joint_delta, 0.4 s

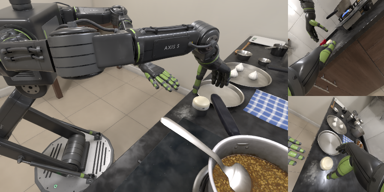R joints 108 37 -111 62 112 -52 -9, 658 -235 121, -1 -1 -100, 87 50 -1, 92, tips 15 -7 124, 21 100 125, 4 100 125, -12 101 122, -28 100 105. L joints 88 21 -108 100 21 -29 72, 516 -99 7, 30 -30 -91, -54 73 -42, 28, tips 55 -104 75, 27 -141 101, 5 -153 102, -17 -145 97, -39 -121 88. Torso joints 341. Camera 394 -712 458, 8 79 -61, 100 -9 1

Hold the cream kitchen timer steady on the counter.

R488503499509491514506487t500507500i500494500m500494500r500496500l500498501 L495491502486504506501501t500500500i500497496r500501500l499497497
